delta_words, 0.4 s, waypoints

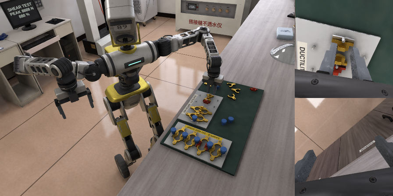R -342 584 669, 0 100 0, 87 0 49, 110. L 323 822 1033, 0 100 0, 85 0 -53, 26. Base. Camera 881, -5 63 78, 100 8 0

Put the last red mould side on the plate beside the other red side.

R right 0 L right 150 away 24 ccw 6 B500500500
